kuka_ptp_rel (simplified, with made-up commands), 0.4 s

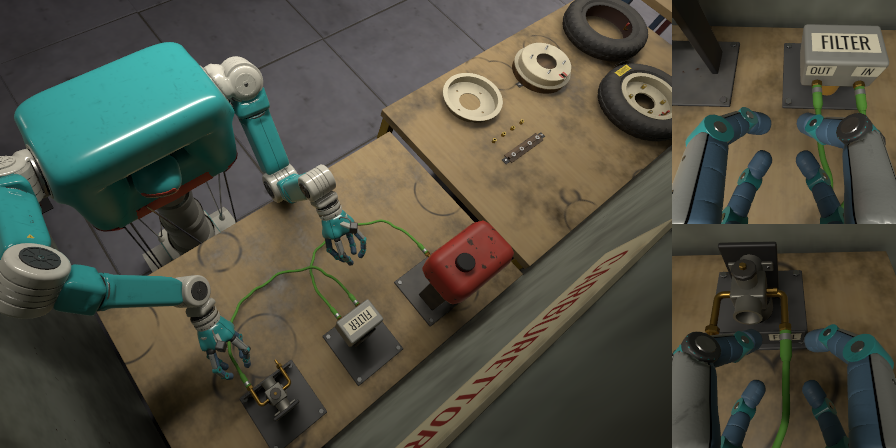R joints 115 30 -125 102 -133 52 80, 583 -107 124, 76 -3 -65, -49 -69 -54, 49, tips 0 -31 123, 30 0 123, 0 31 123, -31 0 123. L joints 33 2 7 120 -2 -104 137, 543 267 170, 74 1 -67, 49 -70 53, 32, tips 0 23 123, 22 0 123, 0 -23 123, -23 0 123. Torso joints 467. Base. Camera 756 -68 1164, -28 32 -90, 61 79 9

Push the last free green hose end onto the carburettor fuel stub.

R: PTP_REL {A1 6.50, A2 4.20, A3 2.27, A4 8.39, A5 4.49, A6 1.20, A7 -2.43}
R: GRIP(50.4)
R: SET_index({index_x 1.0, index_y 0.0, index_z 0.0})
L: PTP_REL {A1 0.09, A2 0.01, A3 0.00, A4 -0.07, A5 -0.01, A6 -0.03, A7 0.02}
L: GRIP(32.4)
